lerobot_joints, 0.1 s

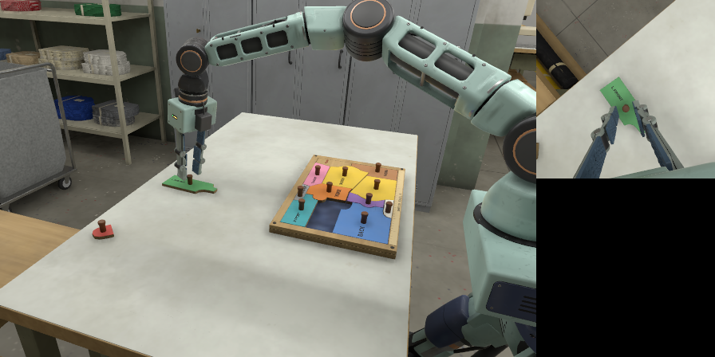R joints 26 64 47 56 -50 67 39, 727 -91 904, 16 -8 -98, -40 -91 1, 32. Torso joints 336. Base. Camera 249 699 1335, 29 -84 -45, -94 -34 2
{"j1.pos": 25.9, "j2.pos": 64.1, "j3.pos": 47.0, "j4.pos": 56.0, "j5.pos": -50.1, "j6.pos": 66.9, "j7.pos": 39.2, "grip.pos": 23, "t1.pos": 336.4, "forward.pos": 0.0, "left.pos": 0.0, "turn_left.pos": 0.0}

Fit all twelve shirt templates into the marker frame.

{"j1.pos": 25.9, "j2.pos": 65.0, "j3.pos": 46.3, "j4.pos": 56.7, "j5.pos": -50.4, "j6.pos": 65.3, "j7.pos": 39.6, "grip.pos": 23, "t1.pos": 336.4, "forward.pos": -0.1, "left.pos": -0.1, "turn_left.pos": 0.0}
